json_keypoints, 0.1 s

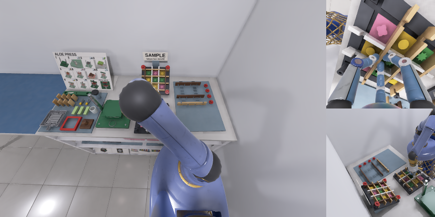R 368 240 51, -9 0 -100, 100 0 -9, 10, tips 0 -12 148, 12 7 147, -12 7 146. Base. Head 1 57. Camera 10 153 734, 54 1 -84, 2 -100 0
{"arm": {"points": [378.8, 240.1, 170.4, 352.9, 239.6, 52.3, 382.6, 239.7, 49.5], "thumb": [0.0, -11.7, 148.1], "index": [11.6, 7.0, 146.8], "middle": [-11.6, 6.9, 146.4]}, "base": [0.0, 0.0, 0.000], "head": [0.024, 0.994]}

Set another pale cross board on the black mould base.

{"arm": {"points": [378.8, 240.3, 170.0, 357.6, 239.8, 51.5, 377.8, 239.8, 49.6], "thumb": [0.0, -8.7, 146.6], "index": [10.5, 4.1, 145.8], "middle": [-11.6, 6.9, 147.3]}, "base": [0.1, -0.1, 0.000]}
